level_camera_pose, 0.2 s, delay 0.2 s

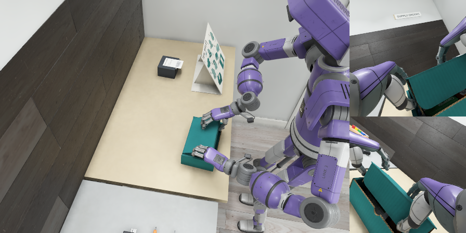R 194 1034 820, -29 96 -3, -95 -29 -7, 72, tips 15 3 124, 21 90 125, 4 89 125, -13 89 122. L 136 1035 671, -47 73 50, 72 64 -26, 49, tips 15 -15 124, 21 -79 125, 4 -79 125, -13 -80 122. Base. Camera 1147, 1 76 65, 100 -1 0
R549758455471596497405471493072t500500500i500500500m500500500r500500500 L534759418453573550572564474049t500500500i500500500m500500500r500500500 B500500500

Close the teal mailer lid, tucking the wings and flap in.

R549760455482598499402482492071t499501501i500498501m501502501r500503500 L532754411459583537578553467053t500503500
